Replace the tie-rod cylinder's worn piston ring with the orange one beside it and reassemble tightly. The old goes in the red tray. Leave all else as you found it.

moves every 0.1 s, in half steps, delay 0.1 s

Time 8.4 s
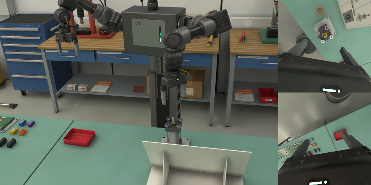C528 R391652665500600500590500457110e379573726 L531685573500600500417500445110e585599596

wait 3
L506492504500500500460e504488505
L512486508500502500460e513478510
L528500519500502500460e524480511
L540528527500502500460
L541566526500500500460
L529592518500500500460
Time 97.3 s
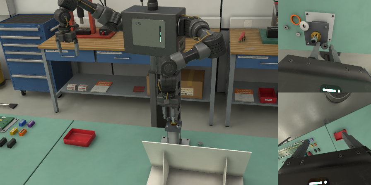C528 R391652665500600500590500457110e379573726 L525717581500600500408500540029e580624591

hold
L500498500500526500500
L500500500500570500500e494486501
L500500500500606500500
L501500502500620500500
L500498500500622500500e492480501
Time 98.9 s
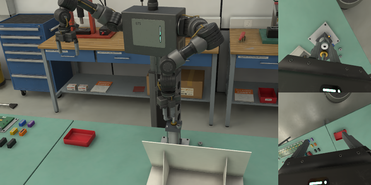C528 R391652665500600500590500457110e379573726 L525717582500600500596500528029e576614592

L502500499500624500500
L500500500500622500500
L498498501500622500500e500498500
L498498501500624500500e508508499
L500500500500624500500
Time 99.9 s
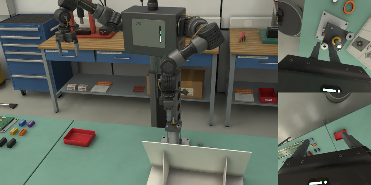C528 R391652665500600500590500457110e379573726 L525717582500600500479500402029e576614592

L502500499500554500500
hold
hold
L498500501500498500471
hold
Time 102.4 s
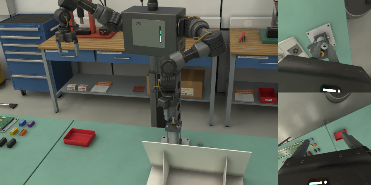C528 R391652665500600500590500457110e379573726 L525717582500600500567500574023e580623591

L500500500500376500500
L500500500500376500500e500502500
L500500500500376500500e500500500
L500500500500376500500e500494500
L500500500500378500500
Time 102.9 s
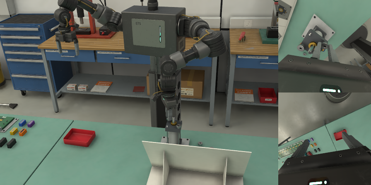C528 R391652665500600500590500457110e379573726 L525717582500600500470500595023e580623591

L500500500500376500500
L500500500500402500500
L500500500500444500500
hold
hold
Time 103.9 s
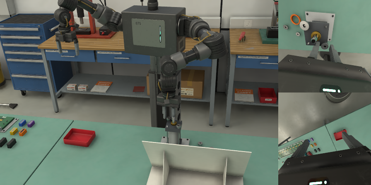C528 R391652665500600500590500457110e379573726 L525717582500600500408500540032e581626591

hold
hold
L500500500501526502500e498488501
L500500500501570502500
L500500500500606500500
L501500502500620500500
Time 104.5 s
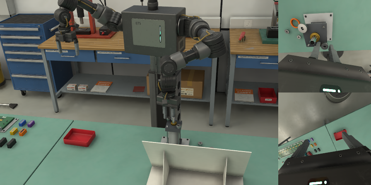C528 R391652665500600500590500457110e379573726 L525717581500600500417499556029e580624591

L500500500500622500500e492480501
L502500499500622500500
L500500500500622500500
L500498500500622500500
L500500500500624500500e492480501
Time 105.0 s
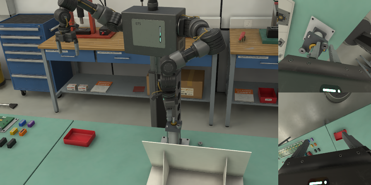C528 R391652665500600500590500457110e379573726 L525717581500600500504500600029e579620591

L500500500500624500500
L500498500500624500500
L501500502500624500500e494480502
L500500500500622500500
L500500500500622500500e498494501
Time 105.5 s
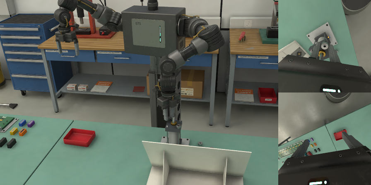C528 R391652665500600500590500457110e379573726 L525717581500600500588500547029e577616591

L500500500500624500500
L502500499500624500500
L500500500500622500500e506502499
L500498500500624500500
L500500500501622502500
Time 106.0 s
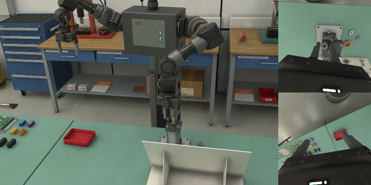C528 R391652665500600500590500457110e379573726 L525717581500600500586499449029e576614592

L500500500500622500500e500500500
L501500502500622500500
L500500500500624500500e502506499
L500500500500624500500
L500500500500624500500
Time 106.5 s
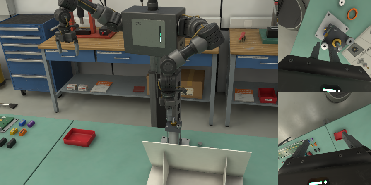C528 R391652665500600500590500457110e379573726 L525717582500600500500500400029e576614592

L501500502500624500500e500502500
L500498500500624500500
L500500500500598500500
L500500500500554500500
hold
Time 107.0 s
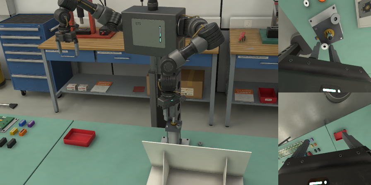C528 R391652665500600500590500457110e379573726 L525717582500600500420500440029e576614592

hold
L502498499500500500471
hold
hold
L500500500
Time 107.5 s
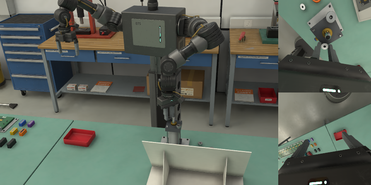C528 R391652665500600500590500457110e379573726 L525717582500600500412500452023e576613592

L500500500500474500500
L500500500500430500500
L500500500500394500500
L500500500500380500500
L500500500500378500500
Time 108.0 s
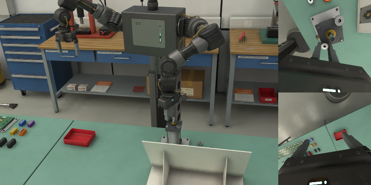C528 R391652665500600500590500457110e379573726 L525717582500600500437500423023e577615591

L500500500500376500500
L500500500500376500500
L500500500500376500500e508514499
L500500500500376500500
L500500500500376500500
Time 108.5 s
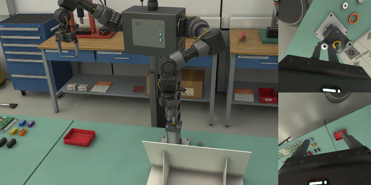C528 R391652665500600500590500457110e379573726 L525717582500600500533500406023e579621591

L500500500500378500500
L500500500500376500500e502506499
L500500500500376500500e500492500
L500500500500376500500
L500500500500378500500
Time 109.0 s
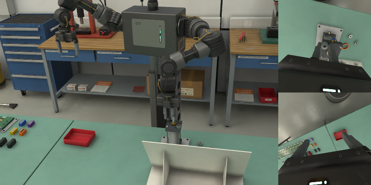C528 R391652665500600500590500457110e379573726 L525717581500600500598500481023e580623591

L500500500500378500500e502498499
L500500500500376500500
L500500500500376500500e500496500
L500500500500376500500e498494501
L500500500500376500500
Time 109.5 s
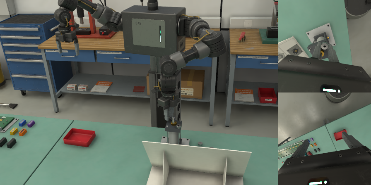C528 R391652665500600500590500457110e379573726 L525717582500600500575500567023e580623591

L500500500500376500500
L500500500500376500500e500500500
L500500500500378500500e494490501
L500500500500378500500
L500500500500376500500
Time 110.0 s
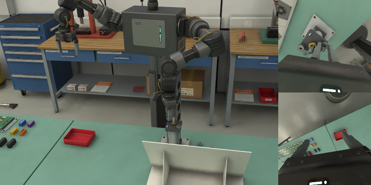C528 R391652665500600500590500457110e379573726 L525717582500600500471500596023e580623591

L500500500500376500500e498504501
L500500500500400500500e494488501
L500500500500444500500
hold
hold
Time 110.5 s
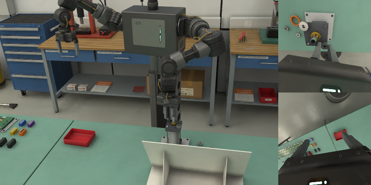C528 R391652665500600500590500457110e379573726 L525717582500600500409500541023e580622591

hold
L500500500500500500510
L500500500500500500506
hold
hold
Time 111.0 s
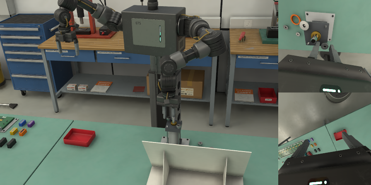C528 R391652665500600500590500457110e379573726 L525717582500600500408500540029e580622591

L500500500500508500500
L500500500500546500500
L500500500500590500500
L500498500500616500500
L500498500500624500500e490478502
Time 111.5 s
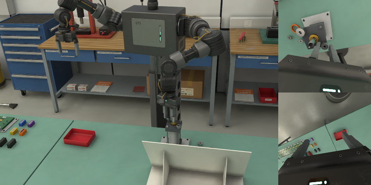C528 R391652665500600500590500457110e379573726 L525717581500600500430500571029e580622591

L500500500500622500500
L500500500500624500500
L501500502500622500500
L500500500500624500500e490478502
L500500500500624500500
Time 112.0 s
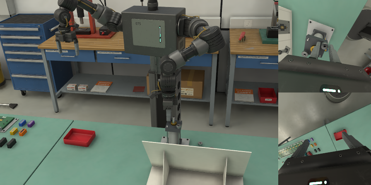C528 R391652665500600500590500457110e379573726 L525717582500600500525500597029e578618591

L500498500500624500500
L501500502500624500500e498494501
L500500500500622500500
L502500499500622500500
L500500500500624500500e502504499
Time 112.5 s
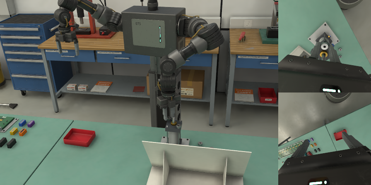C528 R391652665500600500590500457110e379573726 L525717582500600500596500529029e576614592

L500500500500624500500
L500500500500624500500
L500498500500622500500e506502499
L501500502500622500500
L500500500501624502500
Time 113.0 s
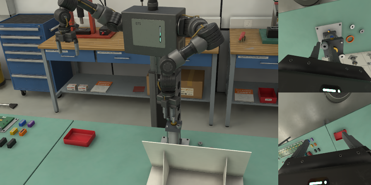C528 R391652665500600500590500457110e379573726 L525717581500600500580499440029e576614592

L500500500500624500500e500498500
L500500500500624500500
L500500500500624500500e502508499
L500500500500622500500
L500500500500622500500
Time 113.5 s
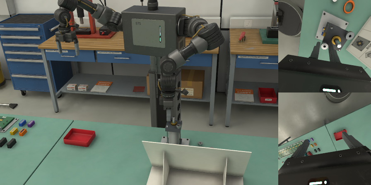C528 R391652665500600500590500457110e379573726 L525717581500600500479500402029e576614592

L500500500500622500500e500500500
L500500500500616500500
L500500500500578500500
L500498500500536500500
hold
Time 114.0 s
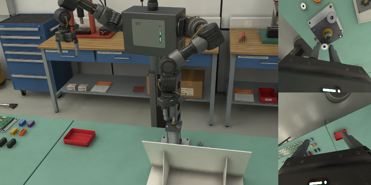C528 R391652665500600500590500457110e379573726 L525717581500600500413500451029e576614592

L501500502500500500471
hold
hold
hold
L500500500500492500500
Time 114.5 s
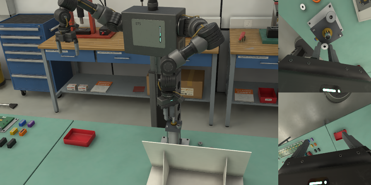C528 R391652665500600500590500457110e379573726 L525717582500600500412500452023e576614592

L500500500500454500500
L500500500500410500500
L500500500500382500500
L500500500500378500500
L502500499500378500500
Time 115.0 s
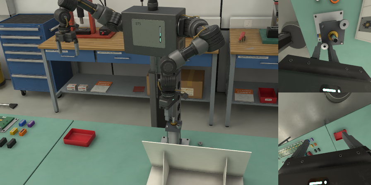C528 R391652665500600500590500457110e379573726 L525717582500600500454500411023e577616591

L502500499500378500500
L502500499500376500500
L500500500500376500500e508512499
L500500500500376500500
L500500500500376500500
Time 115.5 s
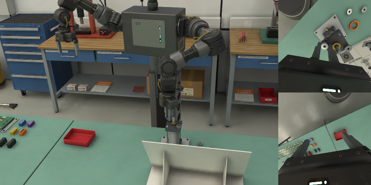C528 R391652665500600500590500457110e379573726 L525717581500600500552500415023e580621591

L500500500500376500500e502512499
L500500500500378500500e502498499
L500500500500378500500
L500500500500376500500e500498500
L500500500500376500500e500494500
